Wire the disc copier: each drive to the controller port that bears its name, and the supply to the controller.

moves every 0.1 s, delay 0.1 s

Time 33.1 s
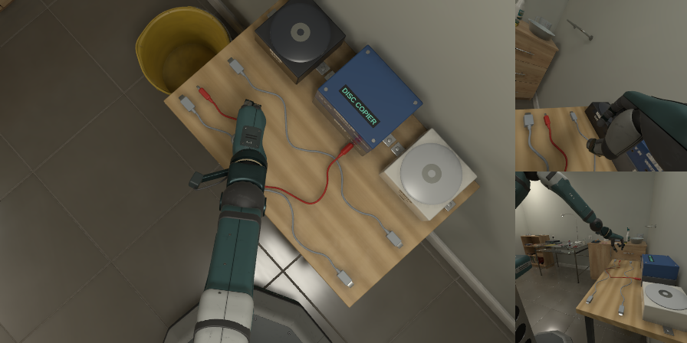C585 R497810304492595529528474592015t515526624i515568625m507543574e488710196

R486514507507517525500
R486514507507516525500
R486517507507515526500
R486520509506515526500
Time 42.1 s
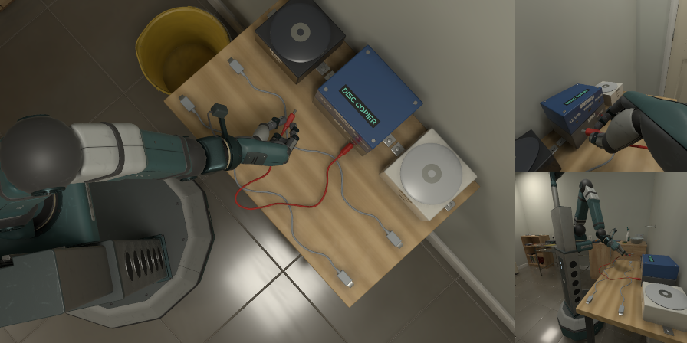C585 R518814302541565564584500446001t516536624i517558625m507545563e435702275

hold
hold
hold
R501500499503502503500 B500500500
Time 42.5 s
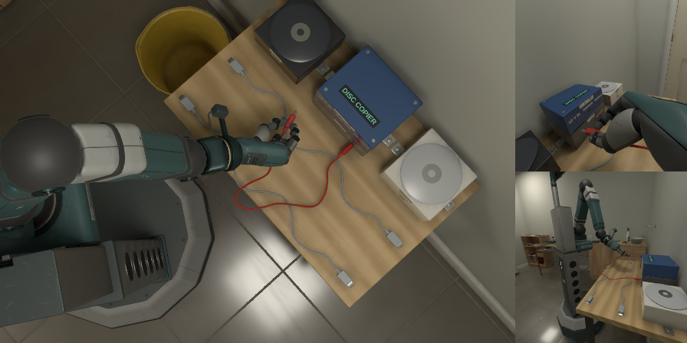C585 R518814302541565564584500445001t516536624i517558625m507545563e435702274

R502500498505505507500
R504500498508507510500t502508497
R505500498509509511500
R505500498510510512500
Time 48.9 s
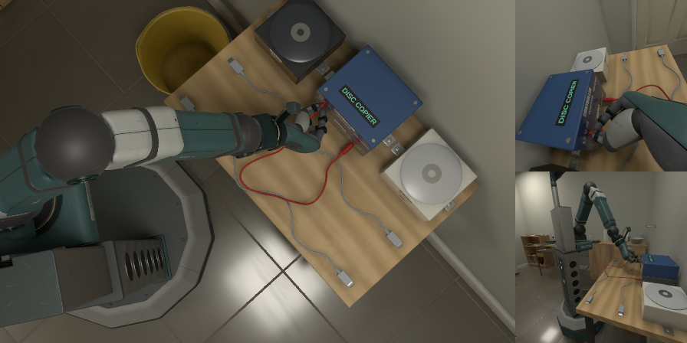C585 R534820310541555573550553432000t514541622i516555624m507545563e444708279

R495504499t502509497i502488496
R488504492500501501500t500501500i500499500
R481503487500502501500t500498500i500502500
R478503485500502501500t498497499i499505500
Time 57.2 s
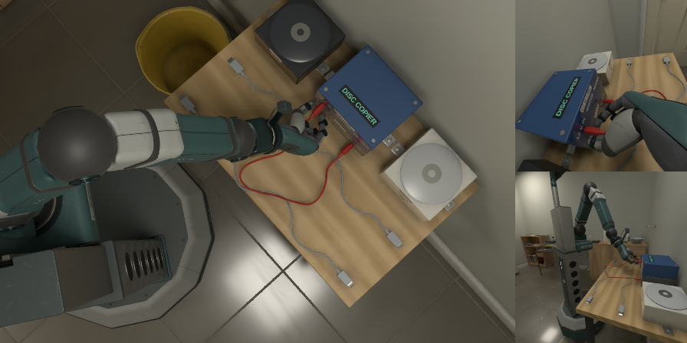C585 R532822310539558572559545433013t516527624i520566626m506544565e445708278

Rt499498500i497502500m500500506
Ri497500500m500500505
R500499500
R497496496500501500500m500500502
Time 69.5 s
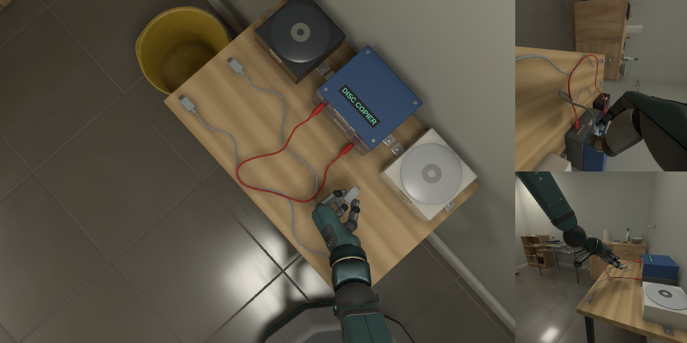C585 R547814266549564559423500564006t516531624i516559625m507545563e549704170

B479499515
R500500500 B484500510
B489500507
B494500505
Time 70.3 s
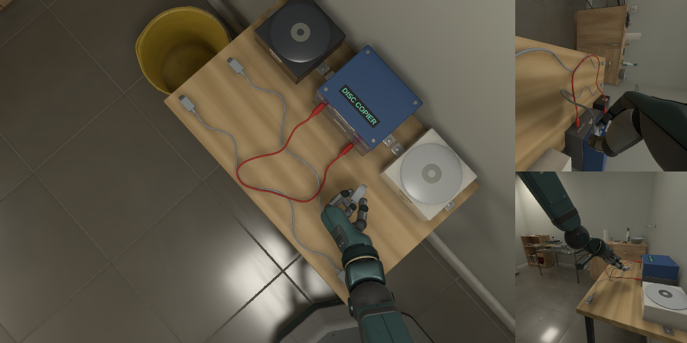C585 R550814267546564561420500560006t516531624i516559625m507545563e557704170

hold
hold
hold
hold
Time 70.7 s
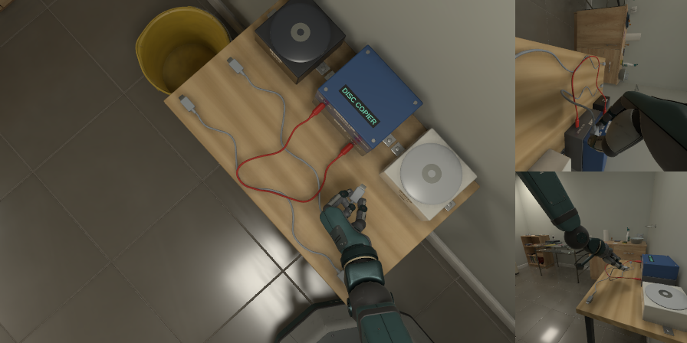C585 R550814266546564562420500560006t516531624i516559625m507545563e557704170

R508508493500502501500
R517517485499504501500
R525526479499506502500
R529532477499508503500
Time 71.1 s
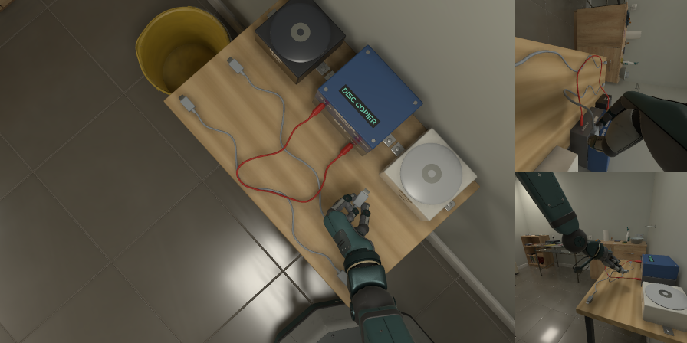C585 R553818263547565560421500562006t515531624i516559625m507545563e558705171

R528537484500507502500
R525537494500506501500
R521528505500505500500
R517517511500504500500
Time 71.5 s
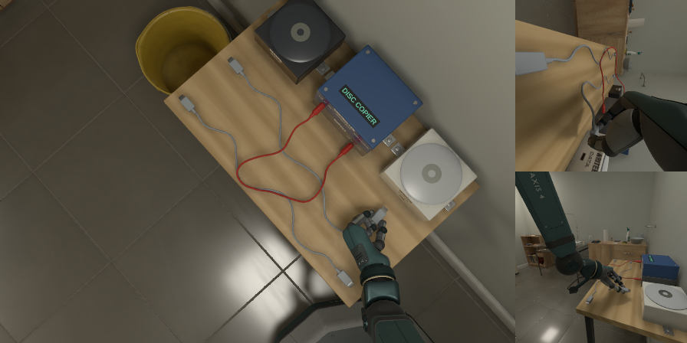C585 R564832257551567555428498569006t516531624i516559625m507545563e561712181

R513507511500503500500
R510502508
R506499505500501500500
hold
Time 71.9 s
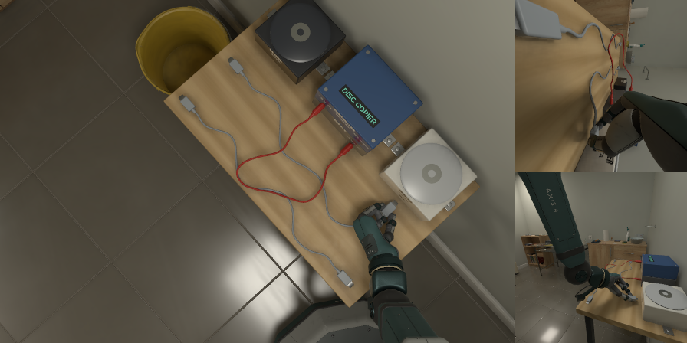C585 R570837261553567552431498572006t516531624i516559625m507545563e564716186

hold
hold
R501501500501499498500
R503501501502498496500
R503501501
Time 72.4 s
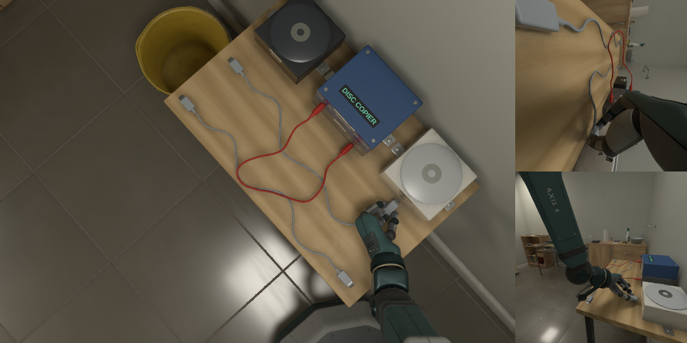C585 R571837261553566553431498572006t516531624i516559625m507545563e564716186

R502500502
R502500502
R502500502500501500500
R502500502
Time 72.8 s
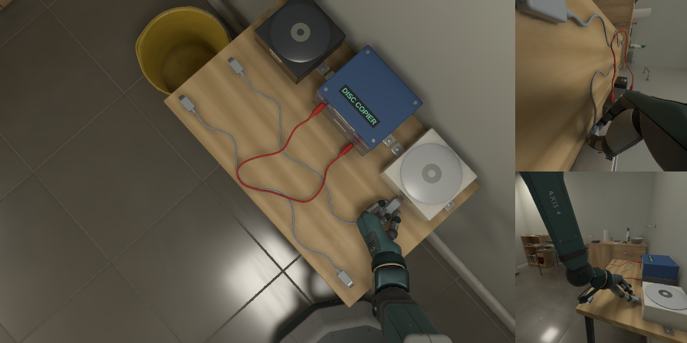C585 R572837262555564554430499572006t516531624i516559625m507545563e565717187

R502500502
R502500502500500499500
R503500503500499498500
R503500503500499497500t501512496i502489496
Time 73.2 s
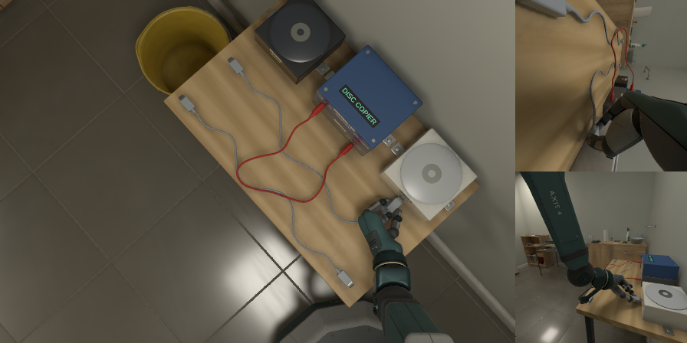C585 R573837263555564554431499572006t516531624i516559625m507545563e565717187

R503500503500499497500t501514495i502486495
Rt501516495i503484494
Rt500518494i503481493
Rt501520493i504479492
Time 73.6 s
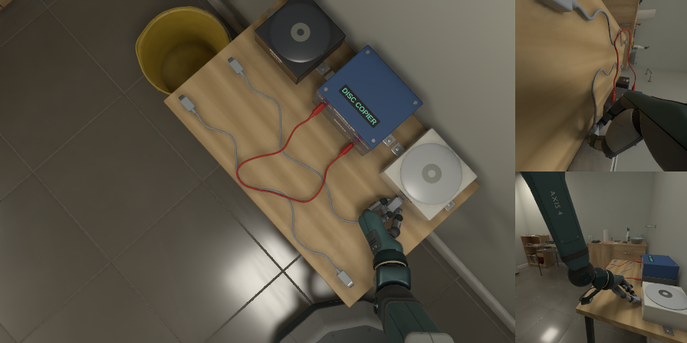C585 R573837263556562555429502571005t517532623i516559625m507545563e565717187

Rt500521493i503478491
R502500503t501524490i504475488
R502500503501500499500t502527489i498473486
R502500503500499498500t508528489i495473486
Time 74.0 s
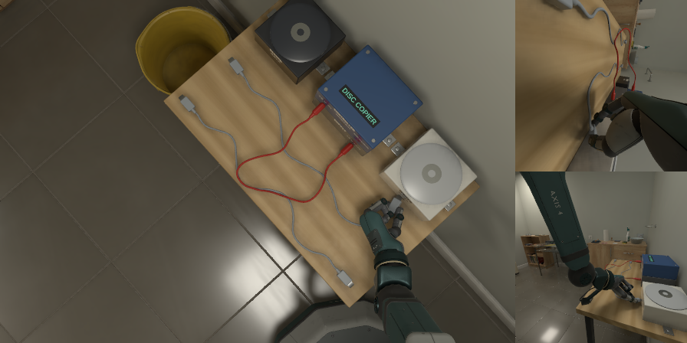C585 R574837263556562554430502571002t512533623i527556625m507545563e565718187

R504497505500499497500t510530488i502473487
R504496505
R503498505501500499500
R502502505
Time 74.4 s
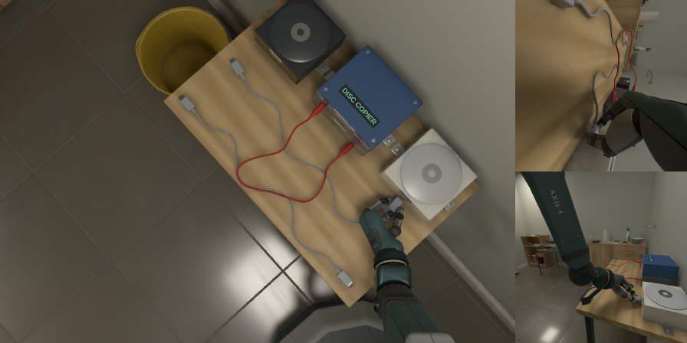C585 R574836264557561555428504570005t517532624i517558625m507545563e565717187

R503504505
R504504504
R505503502t501529488i505471486
R505502501
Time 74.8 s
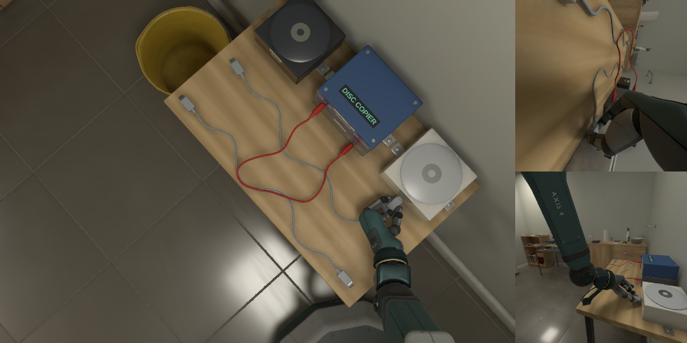C585 R574837264557560556428504570004t519533624i517559626m507545563e565718188

R506500501
R506498502
R505497503
R504497505t501526489i506469485
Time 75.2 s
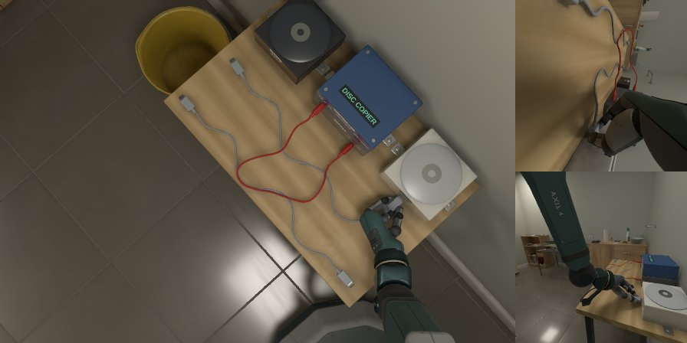C585 R574837264558560556428504570003t518534623i515560626m507545563e565718187

R504499505
R504502504
hold
hold
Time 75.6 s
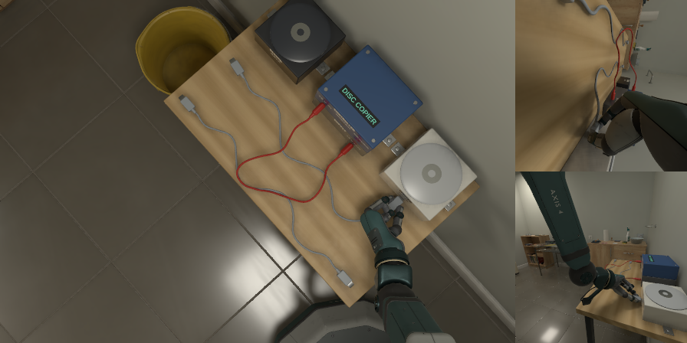C585 R574836264558560555429504570003t518534623i516560626m507545563e565717187

hold
R505499503
R505498503500501500500
R504499504
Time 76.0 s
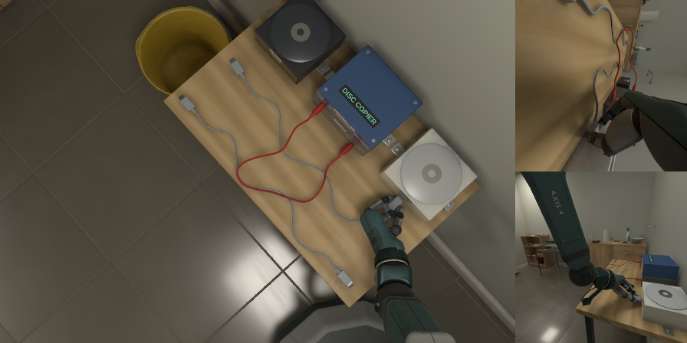C585 R574836264558560555429504570003t518534623i516560626m507545563e565717187

R503502505
R504504505
R505505504t499526489i505468485
R506503503
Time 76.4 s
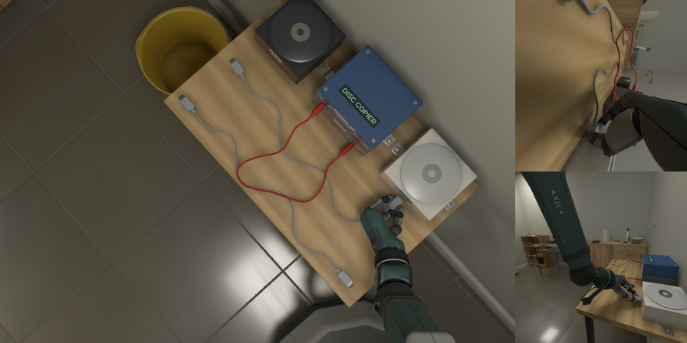C585 R574837264557560555429504570003t518534623i516560626m507545563e565718187

R506502502t501526489i506468484
R506500502
R507498502
R506497503
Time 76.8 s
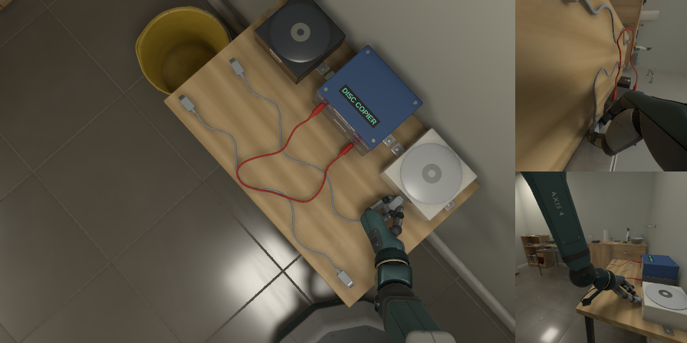C585 R575837264558560555429504570003t518534623i516560626m507545563e566718187

R505498505
R505500505
R505502504
hold
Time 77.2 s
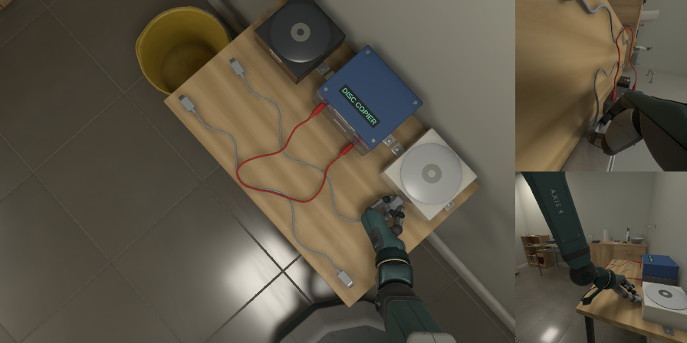C585 R575836264558560555429504570003t518534623i515560626m507545563e566717187

hold
hold
R505500504501501501500
R505499503
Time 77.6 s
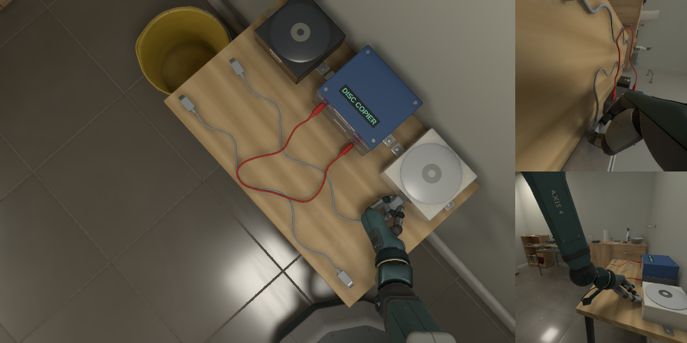C585 R575836264558560555429504570003t518534623i515560626m507545563e566717187

R505500504500501501500
R504502505
R505503505
R505505504501501500500
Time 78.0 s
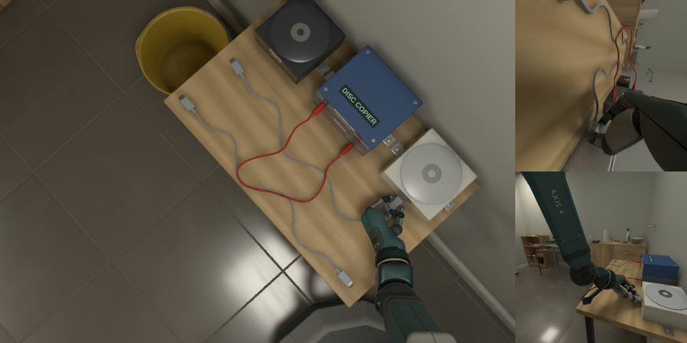C585 R575837264557561554429503571003t519534623i515560626m507545563e566717187

R507504503
R508503502
R508501502
R507499502500501500500
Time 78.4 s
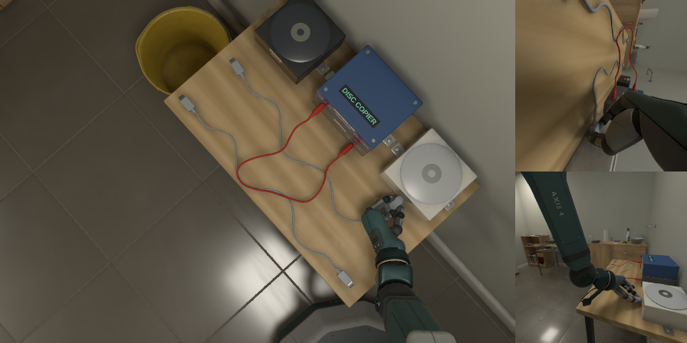C585 R575837264558561555429503571003t518535623i515561626m507545563e566718188

R506498504
R506498505
R506500505
R506502505
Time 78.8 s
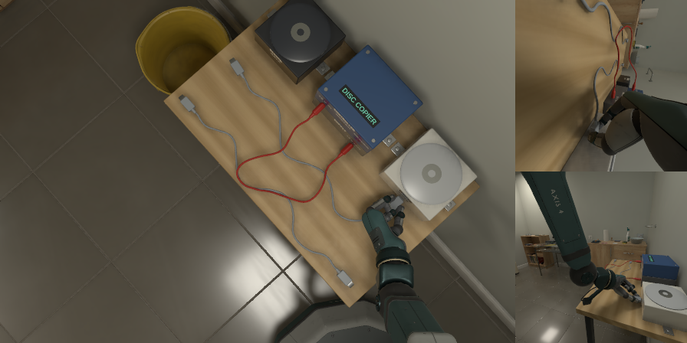C585 R575836264558561554430503571003t519535623i515561626m507545563e566717187

hold
hold
R506502504
hold
hold
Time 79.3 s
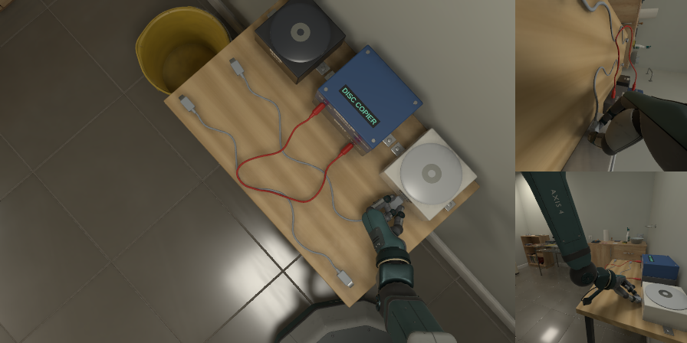C585 R575836264558561554430503571003t519535623i515561626m507545563e566717187

R506500504500501501500
R506499503501502502500
R505500504
R504502505
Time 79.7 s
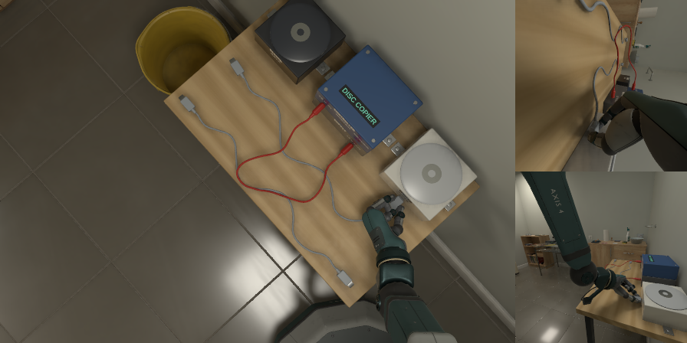C585 R575836264557562554430502572003t519535623i515561626m507545563e566717187

R505504505
R506505504500501500500
R507504503
R508503501
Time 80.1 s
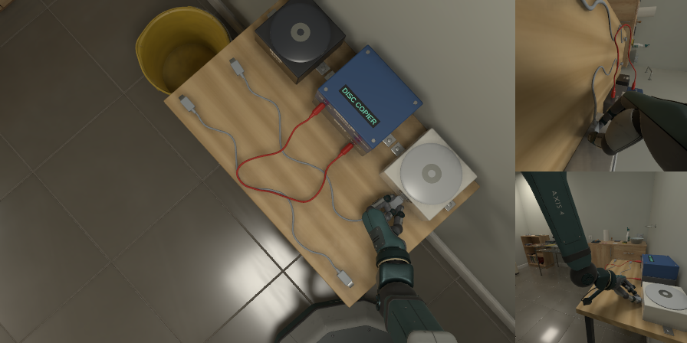C585 R575837264557562554430502572003t519535623i515561626m507545563e566718187

R508501501
R507499502500501500500
R507498503
R506499504
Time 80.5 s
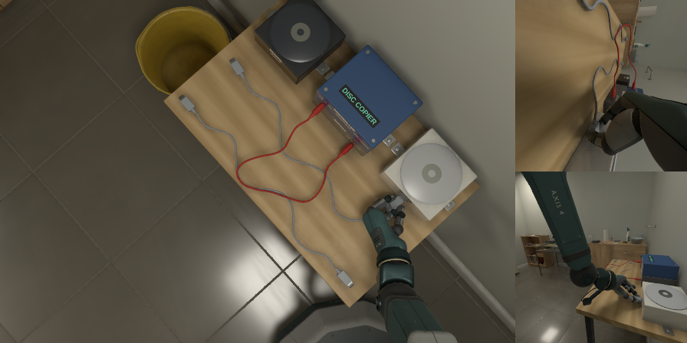C585 R575837264557562554430502572002t518536623i515562626m507545563e566717187

R506501504
R506503504
hold
hold
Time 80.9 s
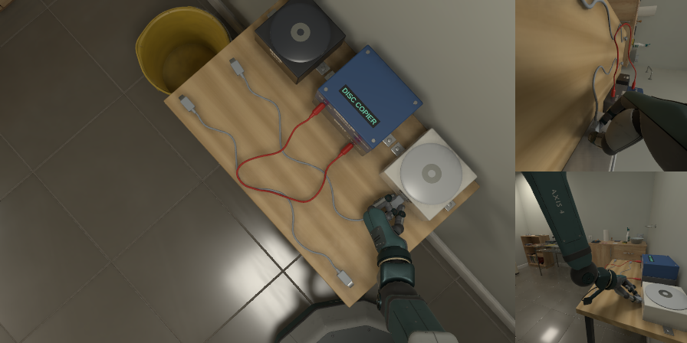C585 R576837265557562554431502572002t519536623i515562626m507545563e566718187

hold
R507501503500501499500
R507500503500500499500
R507501504
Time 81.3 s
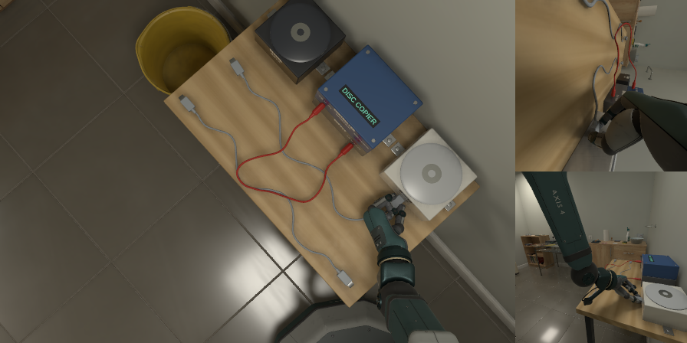C585 R576837265558562554430502572002t518536623i515562626m507545563e566718187

hold
R506503504
R507504504
R508503504500501499500
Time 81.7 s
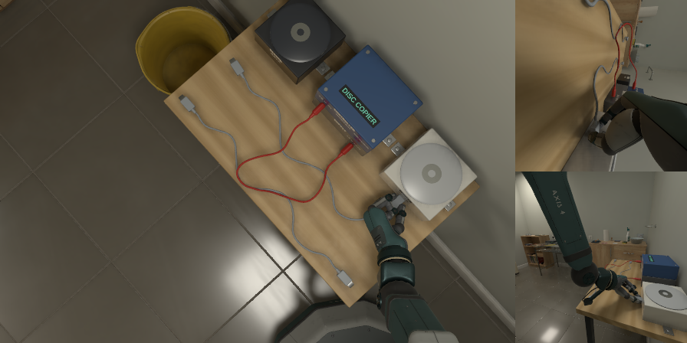C585 R576837265558561554430503572002t519536623i515561626m507545563e566718187

R508503503
R508502503
R508501503
R508501504
R508500504
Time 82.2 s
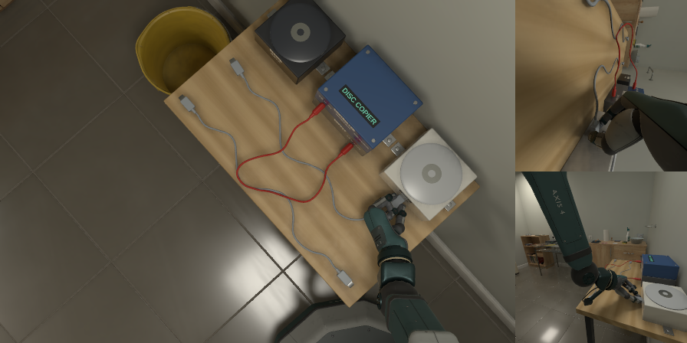C585 R576837265558561554430503571002t519536623i515562626m507545563e566718187

R508501504
R508502504501501500500
R508502504
R507502504
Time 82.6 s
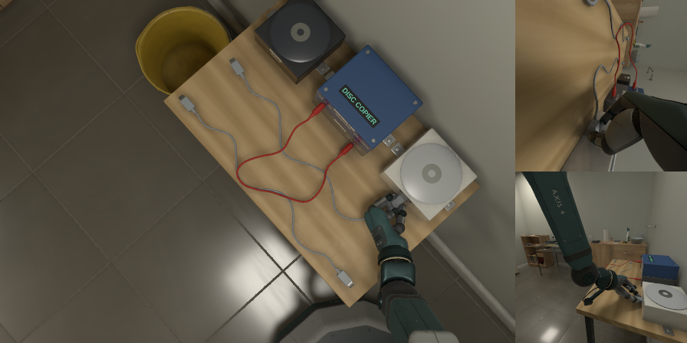C585 R576837265558561554430503572002t519536623i515562626m507545563e566718187

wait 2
R505502502500503504500
R503501500501506509500
R501501498501507511500
R500500497501506510500
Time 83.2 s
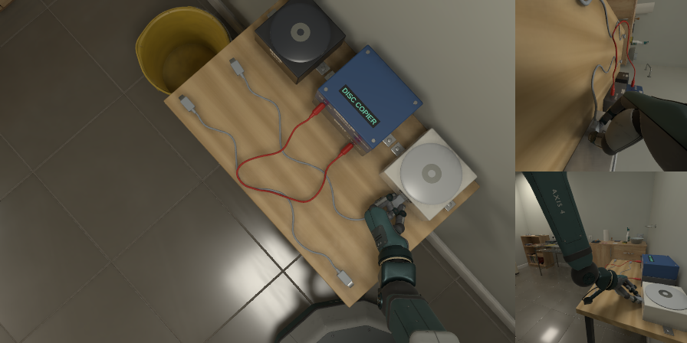C585 R576837265556564552433499574002t518536623i515562626m507545563e566718187

R500500496500504507500
hold
hold
R500499499500500500500 B500500500
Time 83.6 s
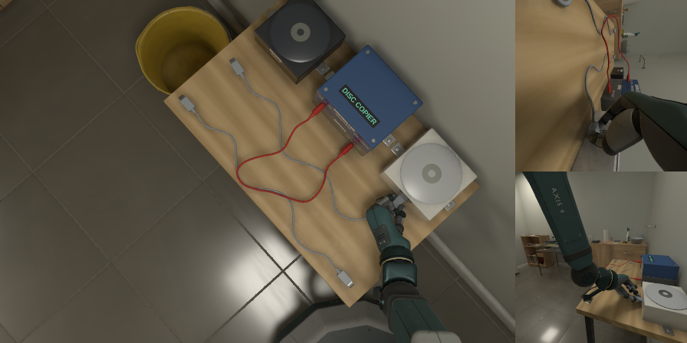C585 R576837264553569550438492578003t516535623i515562626m507545563e567717187

Rt505525489
hold
hold
R500500500
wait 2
Rt505527488i506468485
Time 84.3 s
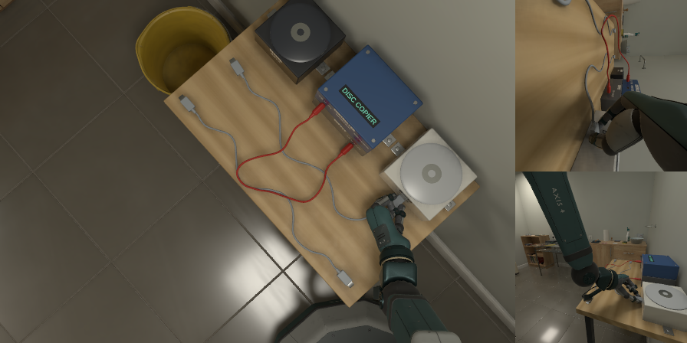C585 R576837265553569550438492578003t516535623i516561626m507545563e567717187

Rt505526489i506469486
Rt502513496i502485495
Rt500499500i499500500
Rt500498500i500502500
Rt500496500i500504500
Rt500489500i500511499m500499503
Rt500488501m500499504
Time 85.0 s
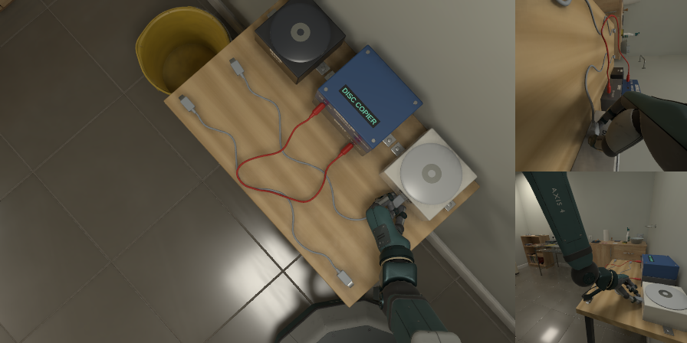C585 R576837265553569550438492578009t516531623i515565626m507545563e567717187

Rt499493501i500506499m500497506
Rm500499507
Ri500499500m500500506
Ri500499500m500501505
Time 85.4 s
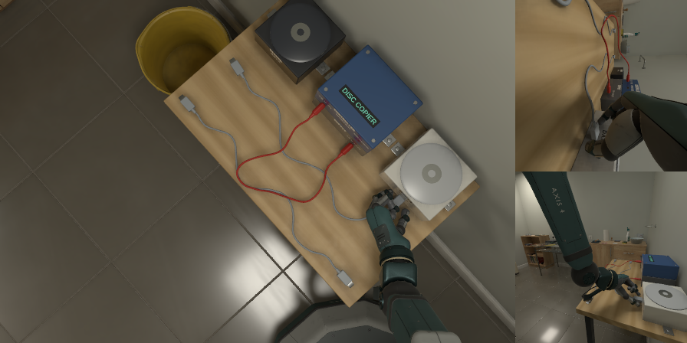C585 R576837265553569550438492578020t515522625i515572625m507542570e567717187

R498497497
R495494492500499500500
R491489489
R487484489500498501500
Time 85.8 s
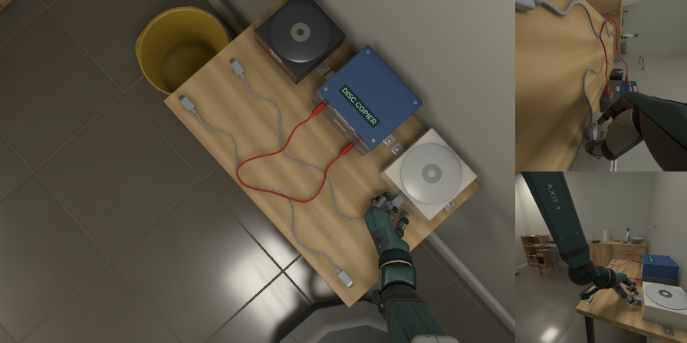C585 R574835262552569550437492577020t515522625i515572625m507543574e566716186

R481478495500500506500
R474473505500502513500
R469471517499505518500
R469473526499508522500
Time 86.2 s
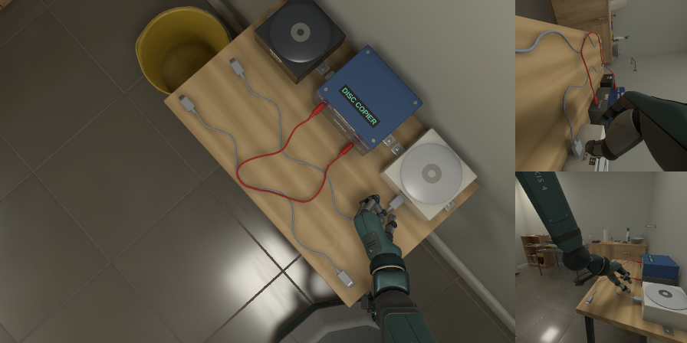C585 R565825262544575550440484578020t515522625i515572625m507543574e563709178

R470474531499510524500
R469475531498510524500
R469476531498510524500
R469476531498510524500
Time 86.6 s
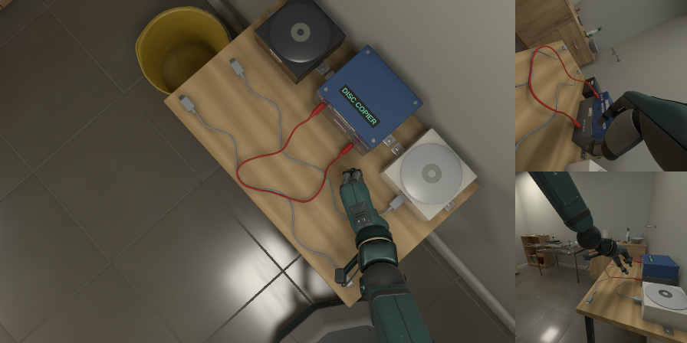C585 R552815275522588543460468586020t515522625i515572625m507543574e560707175

R470476531498510524500
R470477530498510523500
R473480526498509521500
R478483522498508518500
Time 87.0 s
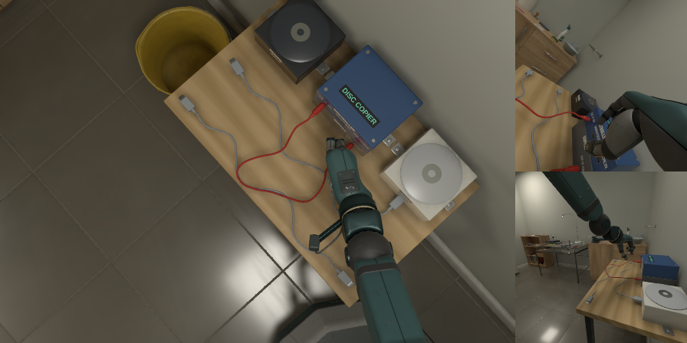C585 R538805287497593538485462591020t515522625i515572625m507543574e557708176

R486489514498505511500
R494495505499502505500
hold
hold
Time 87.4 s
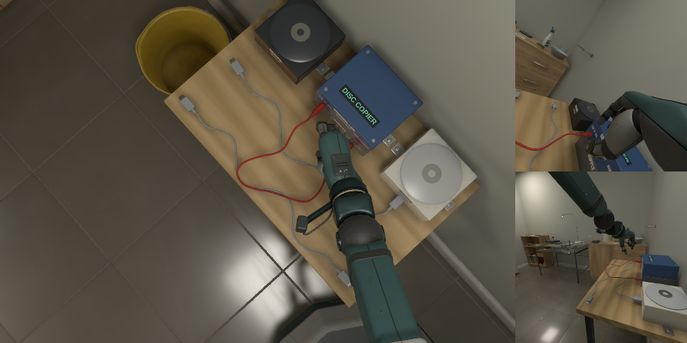C585 R533801292486592536497463593020t515522625i515572625m507543574e555710178

R500500500
B503500498
B509500492
B519500484
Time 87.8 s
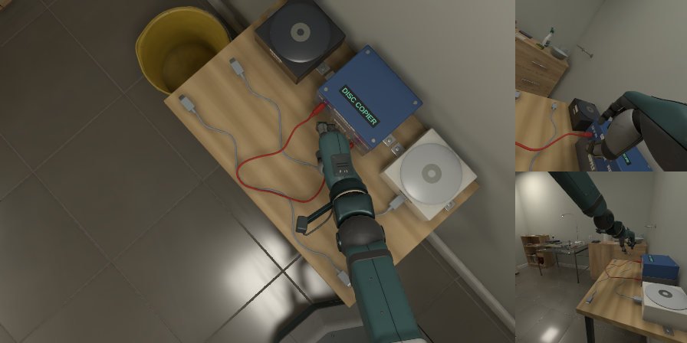C585 R533801292486592536497463593020t515522625i515572625m507543574e555710178

B530499476
R500500500 B539499469
B547499464
B553498459
